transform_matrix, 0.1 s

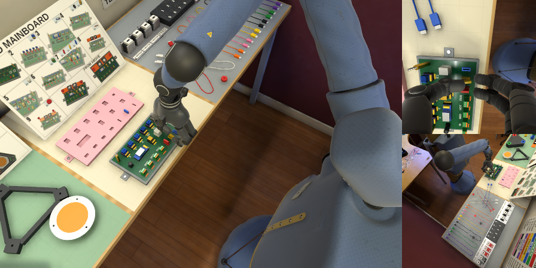R 574 -22 781, 1 1 -100, -100 -3 -1, 15, tips 0 -19 159, 15 19 160, -15 19 160. Base. Camera 235 357 1618, 27 -44 -85, -83 -56 3
matrix: 0.027 -1.000 0.014 0.574 -1.000 -0.027 0.008 -0.022 -0.007 -0.015 -1.000 0.781; gripper: 0.015; thumb: 0.000 -0.019 0.159; index: 0.015 0.019 0.160; middle: -0.015 0.019 0.160
base: 0.000 0.000 0.000

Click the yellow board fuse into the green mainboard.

matrix: 0.028 -1.000 0.009 0.574 -1.000 -0.028 0.007 -0.022 -0.007 -0.009 -1.000 0.777; gripper: 0.021; thumb: 0.000 -0.025 0.163; index: 0.015 0.018 0.160; middle: -0.015 0.020 0.160
